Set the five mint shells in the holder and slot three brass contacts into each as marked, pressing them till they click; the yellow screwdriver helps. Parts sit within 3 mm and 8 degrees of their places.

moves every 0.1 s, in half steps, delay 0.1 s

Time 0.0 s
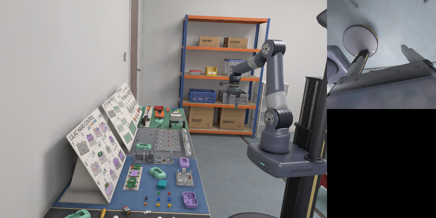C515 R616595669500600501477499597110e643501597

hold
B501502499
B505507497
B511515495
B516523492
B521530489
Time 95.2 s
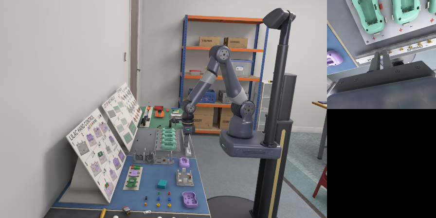C515 R536642599500600500501500600009e576511612

hold
hold
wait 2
R500492502
R500486502
R502478500
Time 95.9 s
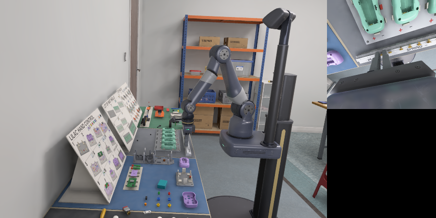C515 R536641599500600500500500600009e577510613

R500476504
R493480524
R486488547
R477492569
R472494583
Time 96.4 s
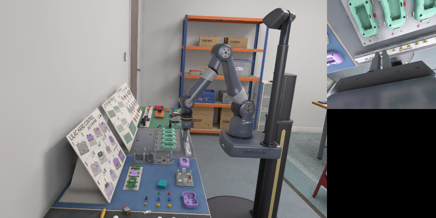C515 R533636608500600500500500600009e579508618

R472496591
R470498594
R470500594
R468500594
R470500592
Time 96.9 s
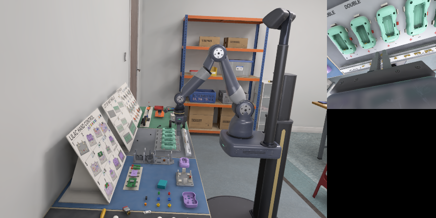C515 R524636633500600500500500600009e575511630

R470500590
R474500581
R477502571500500502500
R484504551
R491506530
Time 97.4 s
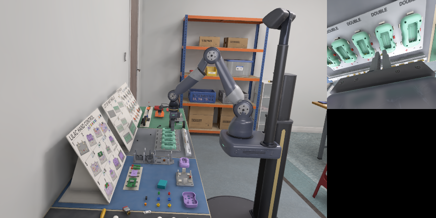C515 R517636653500600499500501600009e570514640

R495506516
R498506504
hold
R502500500
hold
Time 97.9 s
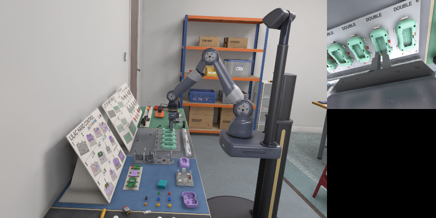C515 R516638655500600500500500600009e569516641

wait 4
R502504500
R504508500
R504510500
R504508500
R502506500
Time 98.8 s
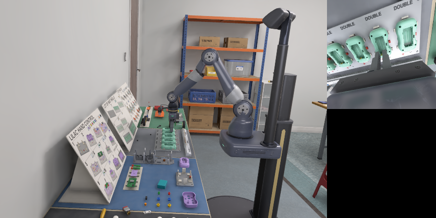C515 R517640655500600500500500600009e568516641

R502506500
R502506500
R502506500
hold
hold
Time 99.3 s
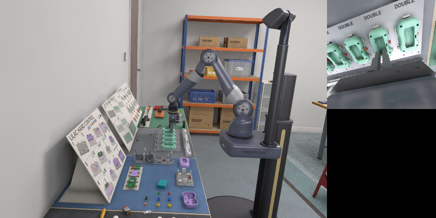C515 R517641655500600500500500600009e567517641

hold
hold
hold
hold
R500500500500500500505
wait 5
R507486488
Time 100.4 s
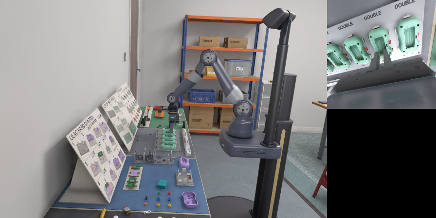C515 R517641655500600500500500600014e567517641

R513474471
R523480443
R532492416
R537498402
R539498398
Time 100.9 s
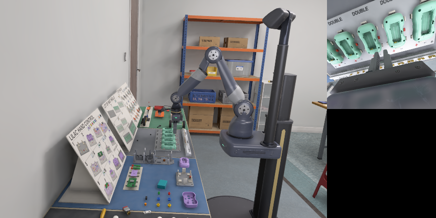C515 R523638638499600500500500600014e573512632

R539498400
R539498400
R539498404
R534500412
R527504433
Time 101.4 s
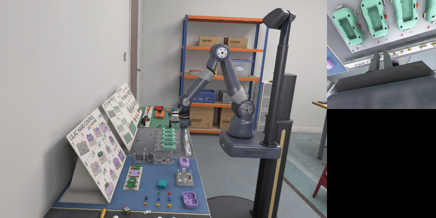C515 R534638612499600500500500600014e579509619

R518506457
R509506480
R502506492
hold
hold
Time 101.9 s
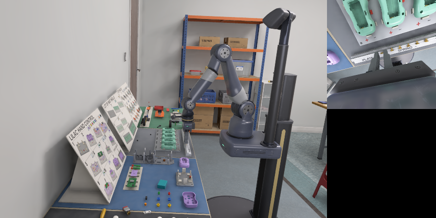C515 R536640605500600500500500600014e578509616

hold
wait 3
R502504502
R502510500
R502512500
R502510500
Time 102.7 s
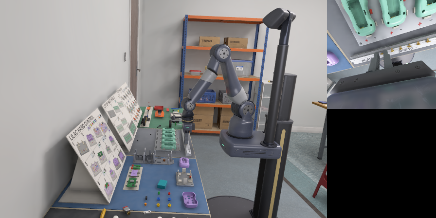C515 R536641605500600499500501600014e577510616

R502506502
hold
hold
R500500500500500500497
hold
R500498502500500500497
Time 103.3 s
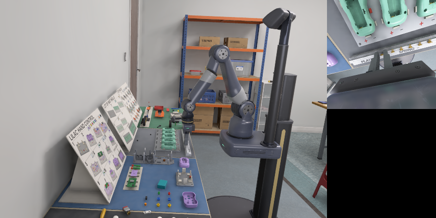C515 R536642605500600500500500600011e576510615

R502498502
hold
hold
hold
R500504504502500500497
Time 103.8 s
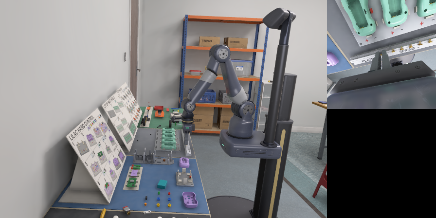C515 R536642605499600499501501600007e577510615

hold
hold
R502506506
hold
hold
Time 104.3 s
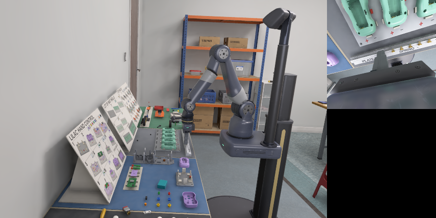C515 R536641605500600500501500600000e577510615

R500500502500500500500
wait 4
R502494502500500500514
R502490502
R502490502
R502494502
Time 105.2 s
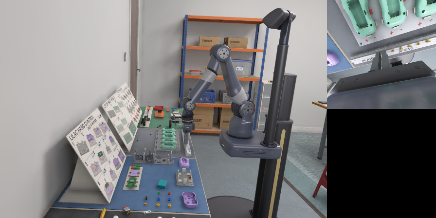C515 R536640605500600500501500600014e578509616

R502496502
hold
hold
hold
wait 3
R502500500490500500500
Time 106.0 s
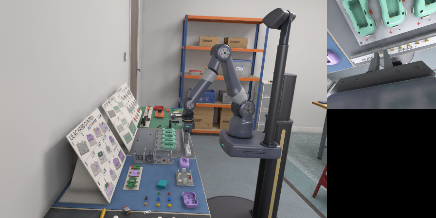C515 R536640605500600499501501600014e578509616

R502502500480500499500
R500500502478500499500
R500500502482500501500
R500500502488500503500
R500500502494500500500
